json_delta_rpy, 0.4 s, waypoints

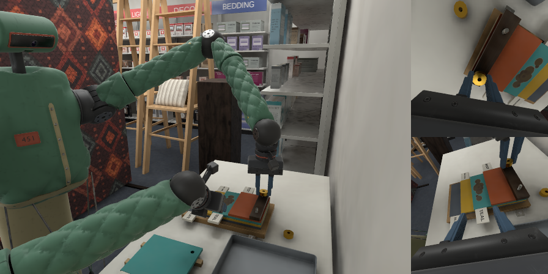R 690 251 96, -22 73 -64, 96 28 0, 60. L 756 446 82, 1 -1 -100, -86 -51 0, 27. Camera 1125 -296 530, -61 73 -30, 77 64 -1

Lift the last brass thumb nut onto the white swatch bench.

{"right": {"position": {"x": 0.7, "y": 0.2, "z": -0.4}, "rotation": {"roll": -0.4, "pitch": -0.3, "yaw": 0.3}}, "left": {"position": {"x": -0.3, "y": 1.9, "z": 1.1}, "rotation": {"roll": 0.1, "pitch": 0.3, "yaw": 51.4}, "grip": 0.01}}
